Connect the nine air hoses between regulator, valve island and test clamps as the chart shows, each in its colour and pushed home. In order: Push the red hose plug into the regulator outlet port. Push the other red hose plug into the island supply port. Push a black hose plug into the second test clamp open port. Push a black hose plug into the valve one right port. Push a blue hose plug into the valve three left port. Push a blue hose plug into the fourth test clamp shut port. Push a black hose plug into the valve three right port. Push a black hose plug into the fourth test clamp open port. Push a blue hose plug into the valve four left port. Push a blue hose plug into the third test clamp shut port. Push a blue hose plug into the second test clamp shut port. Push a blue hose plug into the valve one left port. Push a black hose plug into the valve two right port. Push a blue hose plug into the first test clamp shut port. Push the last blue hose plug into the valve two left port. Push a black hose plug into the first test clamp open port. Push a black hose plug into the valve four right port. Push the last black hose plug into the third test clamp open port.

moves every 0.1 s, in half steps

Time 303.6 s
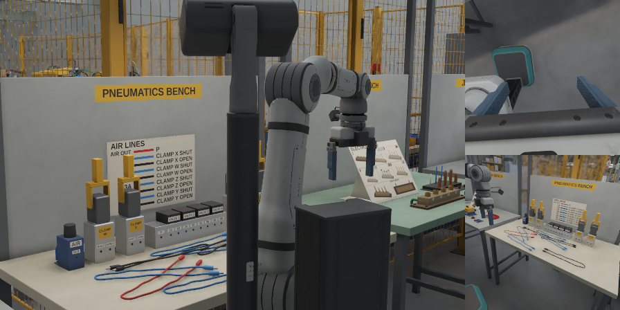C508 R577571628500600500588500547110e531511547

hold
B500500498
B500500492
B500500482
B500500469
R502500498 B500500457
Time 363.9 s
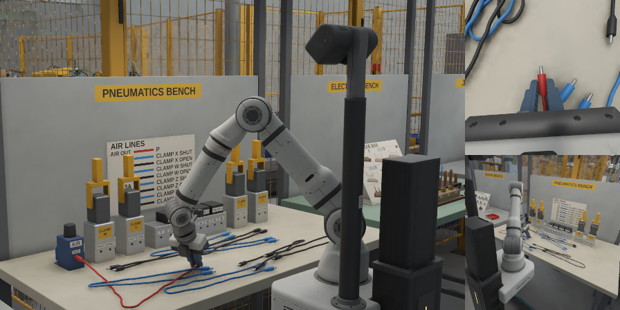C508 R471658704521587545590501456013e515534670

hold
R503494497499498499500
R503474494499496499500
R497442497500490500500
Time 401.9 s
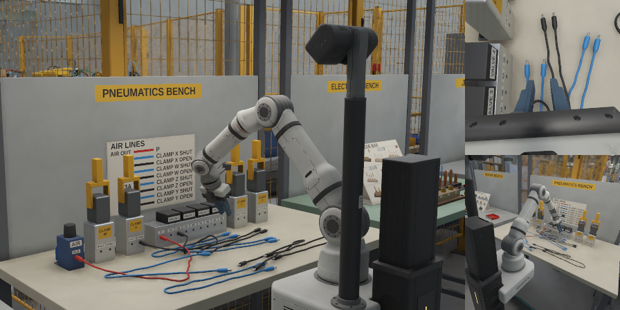C508 R493634781533587537575500434024e532535706

hold
R504510504500506500500
R509522511500510500500
R512532517500514500500
R513534518500514500500
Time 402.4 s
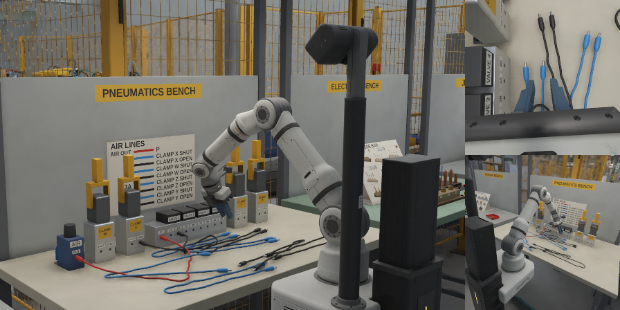C508 R494638783535587535571500429024e530537709

R513530515500512500500
R510522510500510500500
R504510504
R501502501
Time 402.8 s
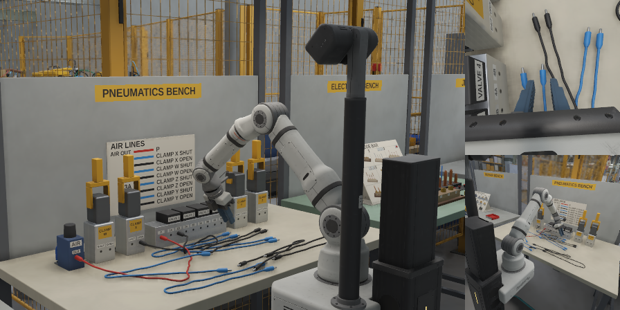C508 R496643786538587532565500424024e529541712

hold
hold
R503514506
R507530510500502500500
R509548514
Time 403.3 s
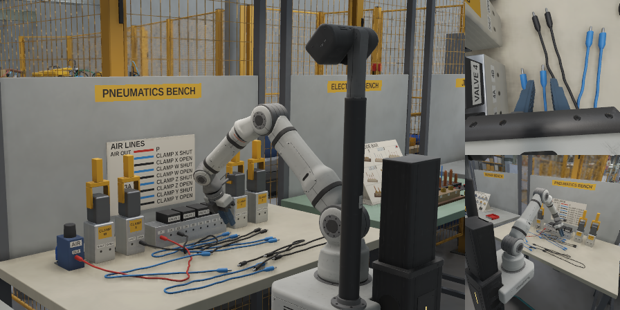C508 R497646787538587532565500424024e528542714

R509556514500502500500
R507552510
R503540506
R500528500
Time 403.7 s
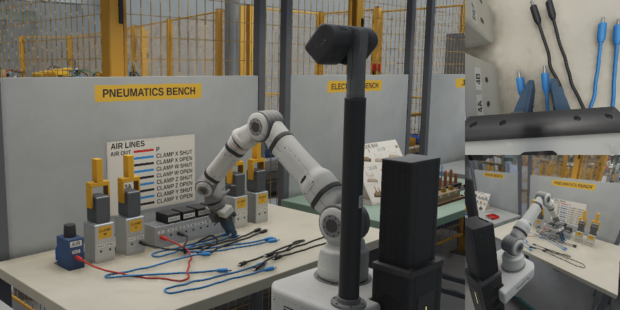C508 R498656789538587532564500423024e526548718

R500520500
R500510500
R500506500
hold
hold
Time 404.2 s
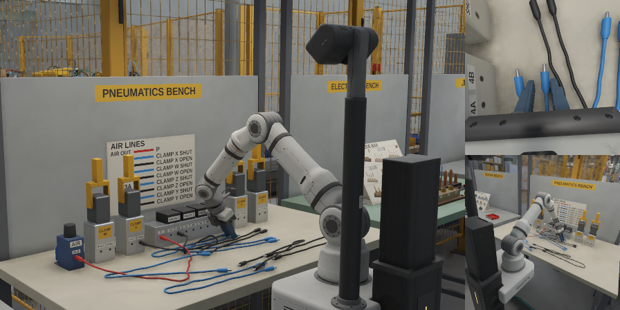C508 R498658789538587532564500423024e525549718

R500506500500500500476
hold
hold
hold
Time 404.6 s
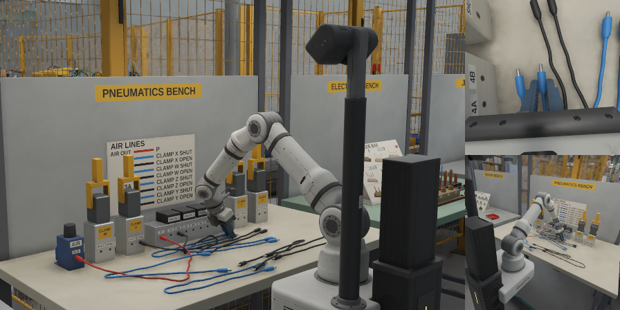C508 R497658789538586533564501423013e525549718

hold
hold
R503494497497498500500
R500474497497496500500
R496444496500488500500
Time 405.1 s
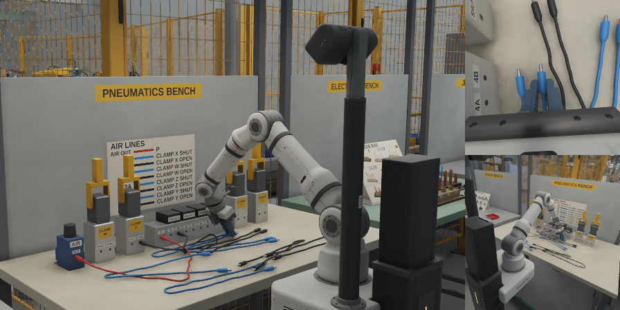C508 R497655789537587533566500425012e526547717

R490418490500480500500
R487422487500472500500
R488448486500466500500
R488478486500462500500
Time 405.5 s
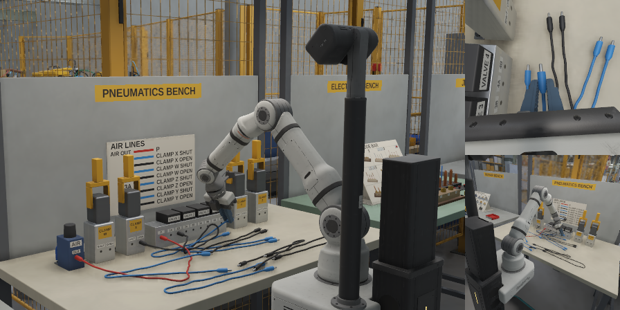C508 R495642786529587540581500441012e531538710

R488492486500462500500
R488498486500462500500
R487498485500460500500
R488498483500460500500
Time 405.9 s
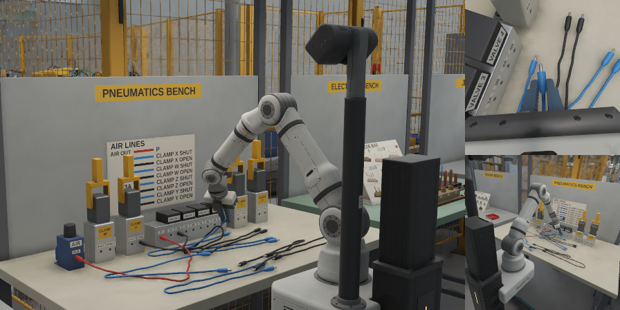C508 R493641783517586547594500466012e534533706

R490498485499462501500
R490500485499462501500
R490500485500460500500
R488500483500460500500
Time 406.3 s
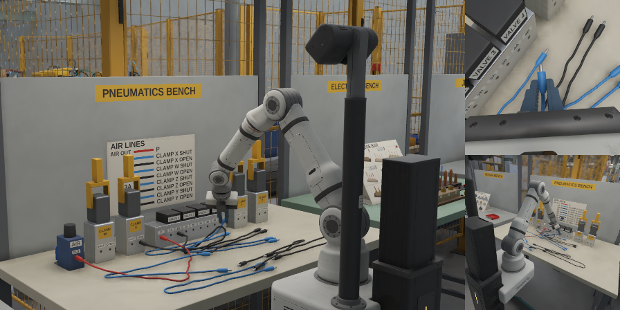C508 R490641780503586550600500494012e538529703

R488498483500462500500
R490498485499462501500
R490500485499462501500
R490500485500462500500
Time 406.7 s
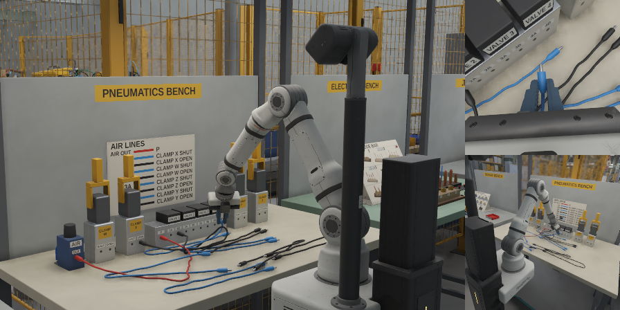C508 R488641777489587549598500521012e541526700

R488500483500460500500
R488498483500460500500
R490498485500462500500
R488502486500462500500
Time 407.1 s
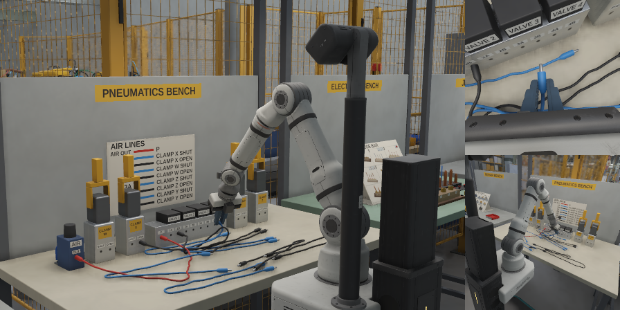C508 R486641774476586544588500548012e544525700

R484510490499464501500
R480522503500468500500
R471538519500472500500
R467542529500480500500
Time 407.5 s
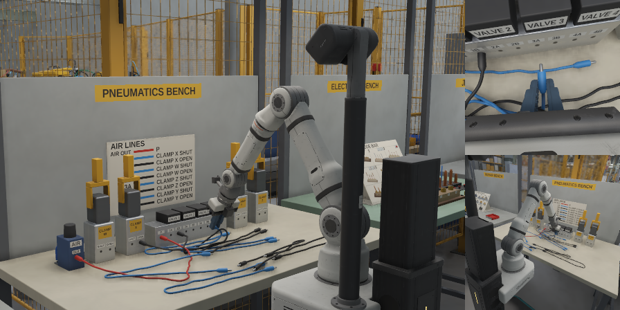C508 R481647775467587537576500566012e543527704

R471532530500488500500
R479516522
hold
hold
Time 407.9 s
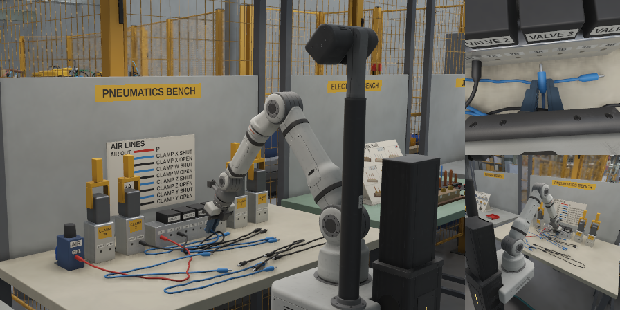C508 R477650779466587536573500568012e539532709

hold
hold
R490500510
R481500520
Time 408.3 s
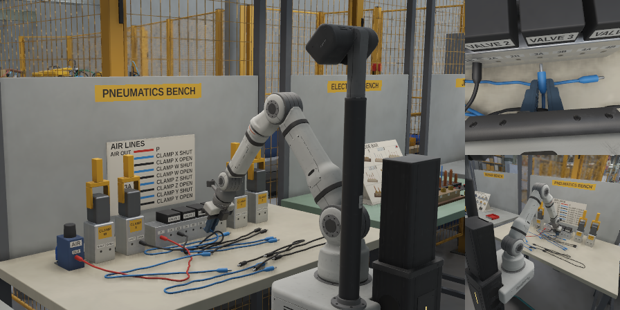C508 R476650780466587537573500568012e539533709

R479500522
R483498517501498499500
R490498510
hold
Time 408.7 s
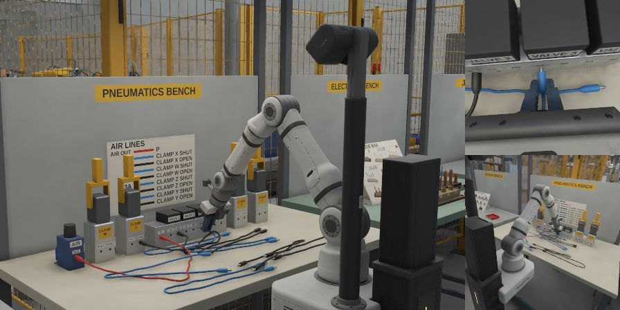C508 R473650783467587536573499569012e537535711

hold
hold
R492498509
R486498514
R481498520
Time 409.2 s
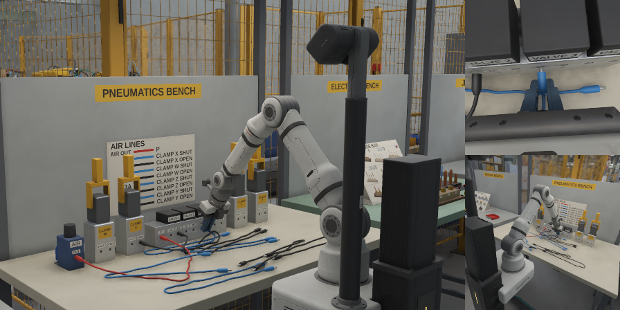C508 R473650783467588535573500569012e536535712

R478498523
hold
R481498520
hold
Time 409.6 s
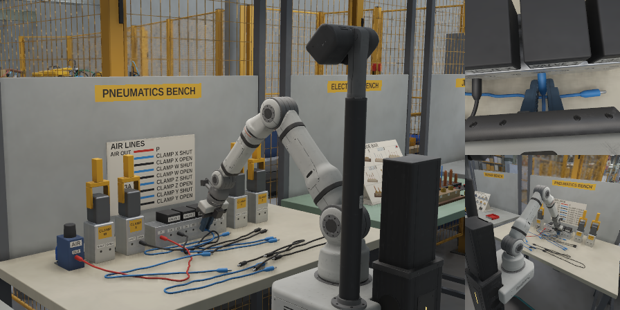C508 R472650785468588535573499569012e536536712

hold
R496500504
R501500499
R503498497
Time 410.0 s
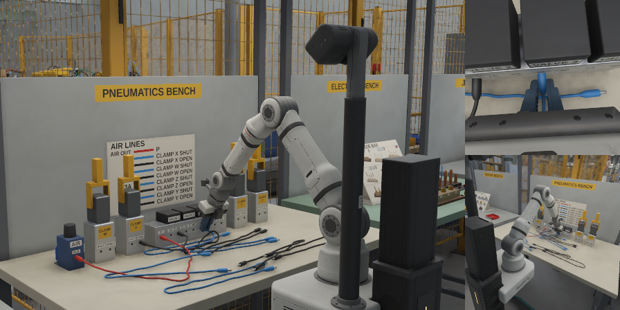C508 R472650785466587536573499569012e536536712

R503498497
hold
hold
R503498497500500500512
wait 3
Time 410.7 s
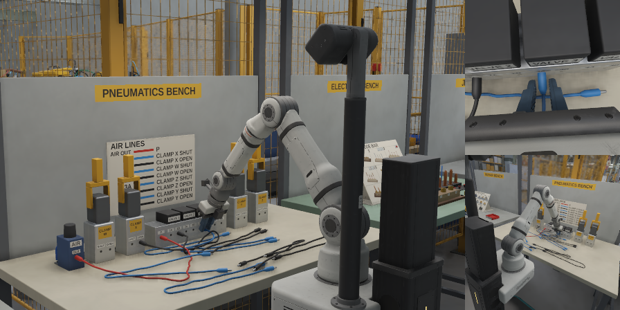C508 R472650784466587536573499569024e536536712

hold
hold
R503490497
R507470493
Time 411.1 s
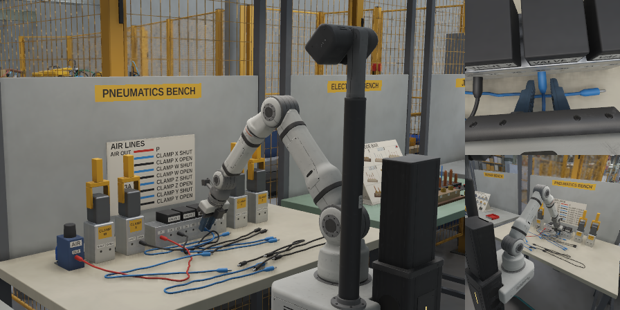C508 R472649784466587536573499569024e537535711

R517448491
R530430492
R545448502
R558492517
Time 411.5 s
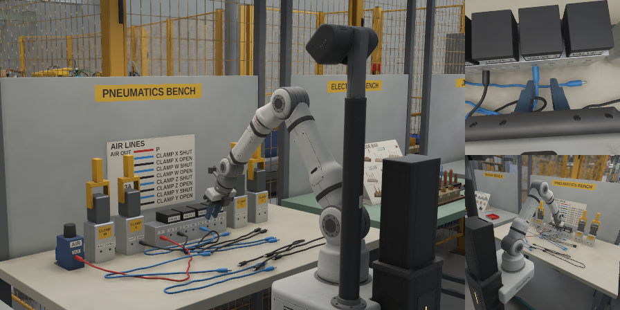C508 R480638783466587537573499569024e543528706

R556524529
R544528526
R527516515
hold
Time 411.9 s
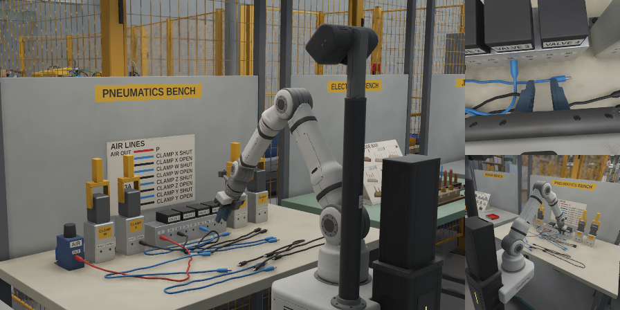C508 R488642788466587536573500569024e546529710

R501502501
hold
hold
R489514509
R475532517499502501500
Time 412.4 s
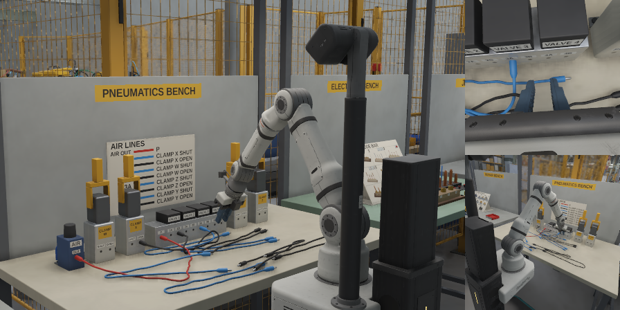C508 R487643789466587537573499569024e546530711

R465552525
R465560525
R479554516
R494540506
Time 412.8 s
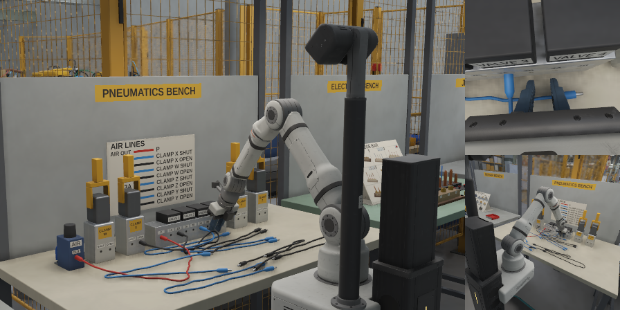C508 R480655793466587536573500568024e539539718

R511522488
R524510476
R535502464
R539496460
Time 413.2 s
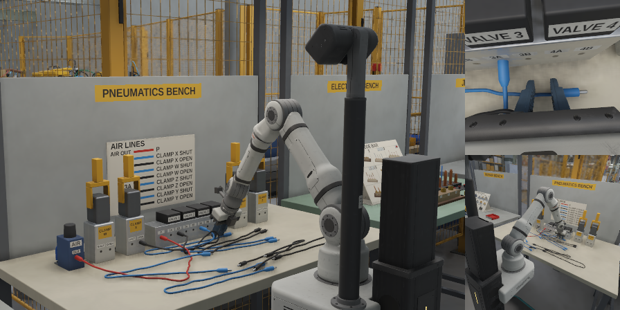C508 R484658789466587536573500568024e540537718

R531482468
R518462481
R510438487
R510426487
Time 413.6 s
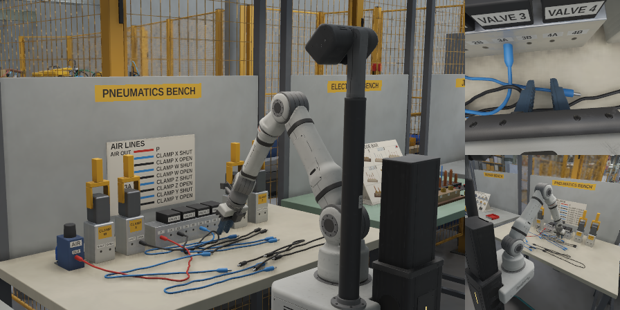C508 R489651784466587536573500568024e545531712

R511434488
R510454493
R503476497
hold
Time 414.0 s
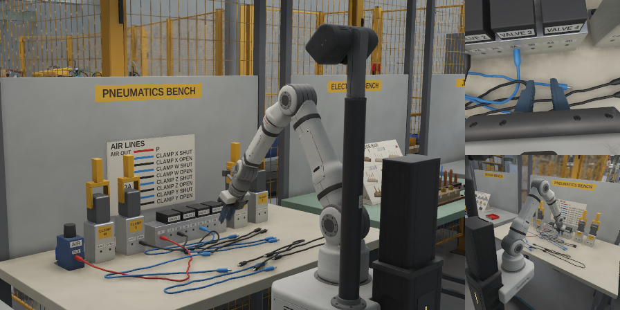C508 R491640782466587536573500568024e549526706

hold
R500500500
R500500500500502500500
R501500501500508500500
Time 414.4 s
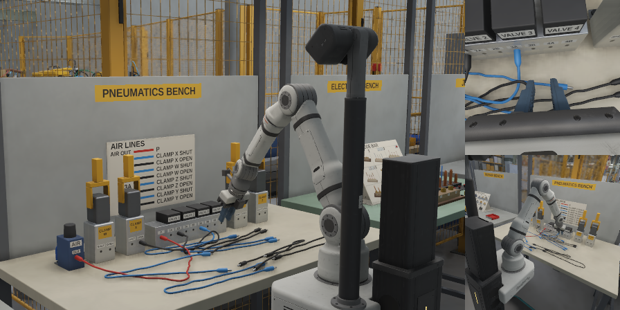C508 R491640782466587536574500568024e549526705

R501500501500514500500
R501500501500522500500
R501500501500530500500
R501502501500536500500
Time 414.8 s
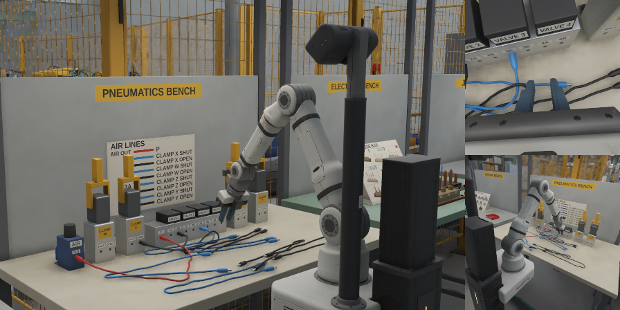C508 R491640783472587541583500556024e548526704

R501502501500538500500
R501500504501538501500
R503500506501540501500
R504502504500540500500
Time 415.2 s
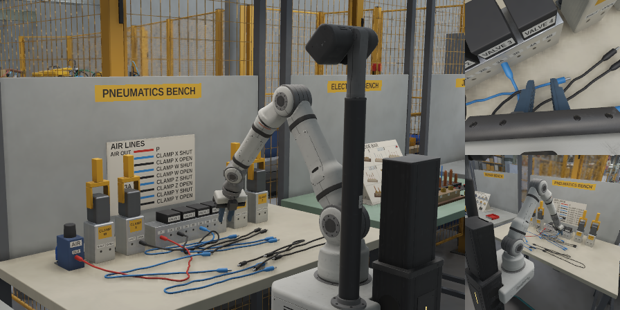C508 R491641783484587547595501531024e545527704

R503502503500540500500
R503502503501540499500
R503502503501540499500
R503502503500540500500
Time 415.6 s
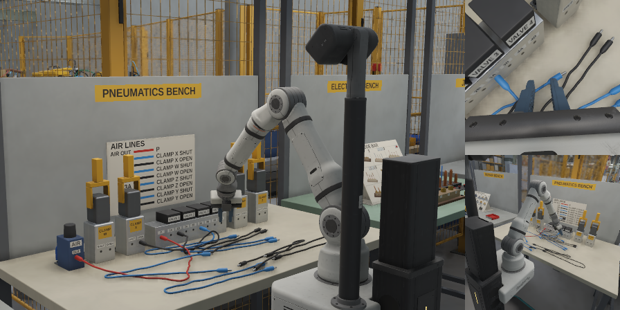C508 R492641784498586550600500503024e540529704

R506502503500540500500
R504500501500538500500
R501502501500538500500
R503502503500540500500
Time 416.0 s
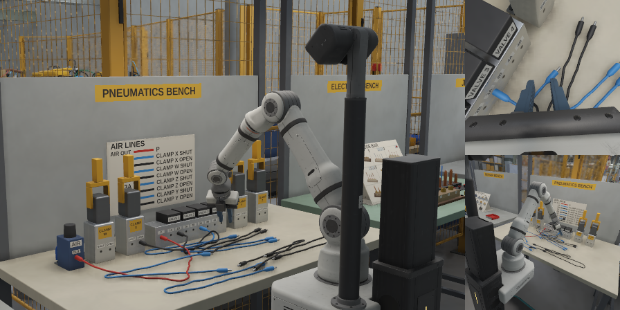C508 R493642784512587549597500475024e536532705

R503502503500540500500
R503502503500540500500
R503502503500538500500
R503502503500538500500
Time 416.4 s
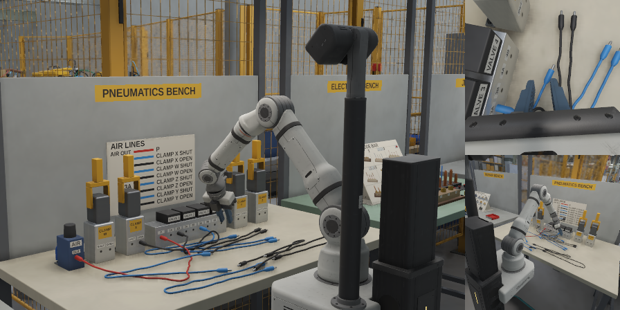C508 R493642785526587543586500448024e532536708

R503500503500538500500
R504502501500540500500
R504502501501540499500
R501502501501536499500
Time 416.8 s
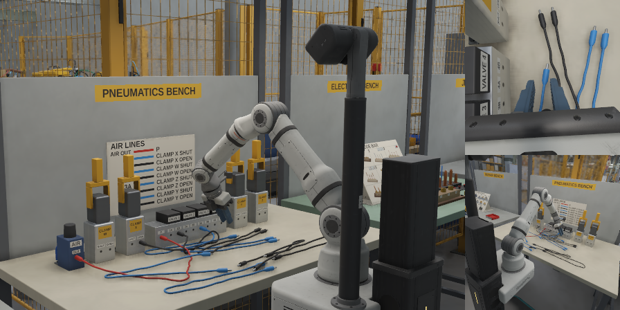C508 R494642785537587534568500426024e528541711

R501502501499534499500
R501500501500528500500
R501500501500518500500
R501500499500510500500
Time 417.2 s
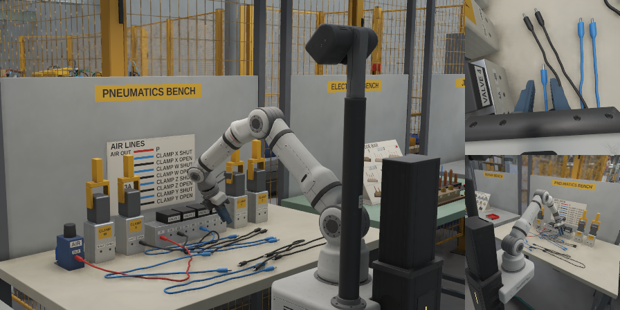C508 R494643786543586526552500414024e526545714

R501500499
hold
hold
R507514504500498500500
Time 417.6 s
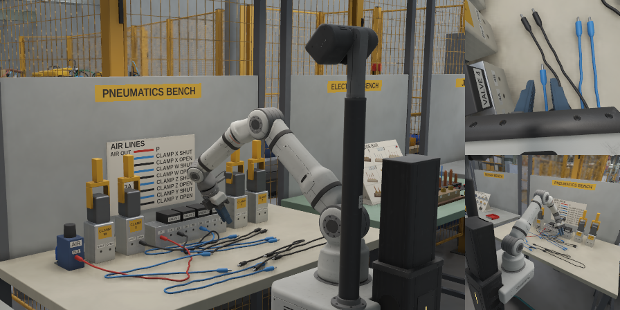C508 R494643786543587525550500413024e526545715

R513530510
R517548514500498500500
R517554514499496501500
R511552508
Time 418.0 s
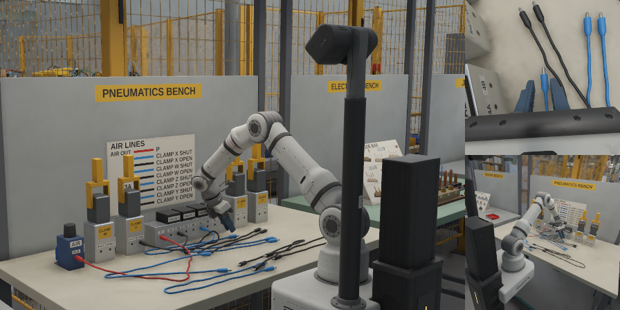C508 R498653788543587525552500415024e525548718

R506542503
R501530499
R501520499
hold
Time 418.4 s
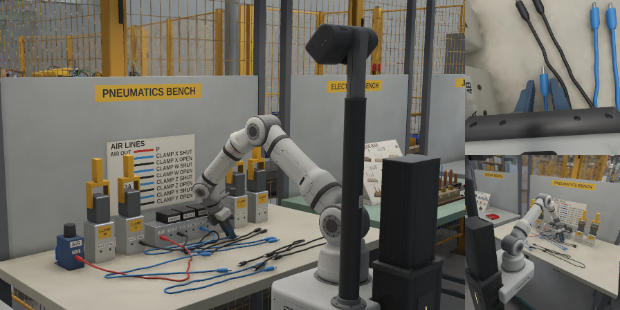C508 R498658788542587526552500415024e524551720

R500504500
R500504500500500500500
hold
R500504500500500500476
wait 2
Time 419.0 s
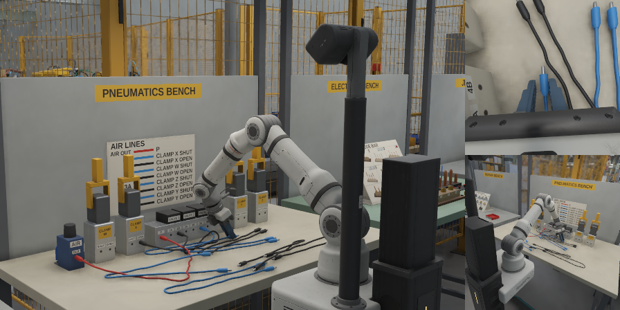C508 R498658789542587526552501415016e524551720

hold
hold
hold
R500502497
R494486494499496499500
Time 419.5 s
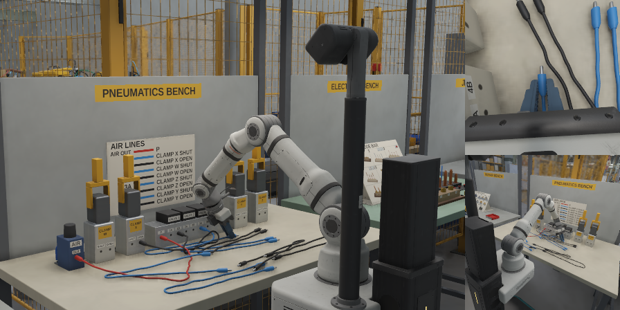C508 R498658788542587526552501415012e524551720

R489462492499492499500
R481430490500484500500
R483416492500478500500
R499432504500470500500
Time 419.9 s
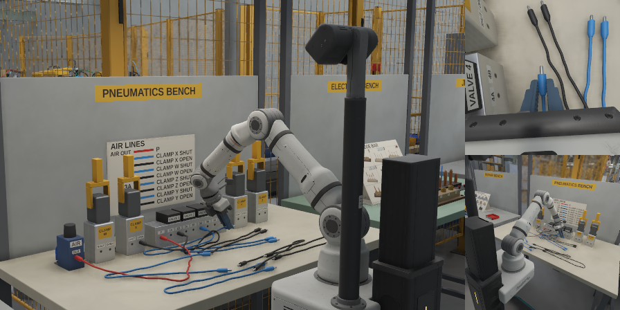C508 R495646787540587530561500421012e526544714

R520462519500464500500
R536484532500460500500
R542494535500460500500
R542498535500462500500
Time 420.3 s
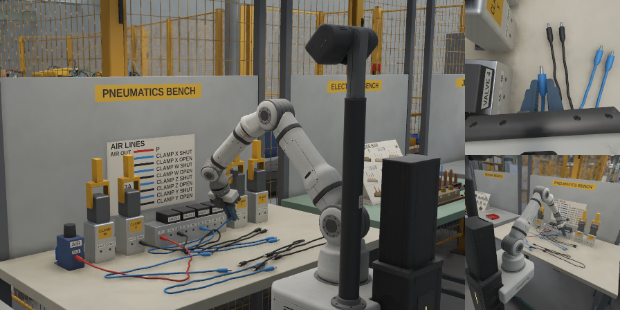C508 R500641792530587540580500440012e534537712

R543500536500462500500
R543498536500460500500
R544500535501460501500
R543500533501462501500
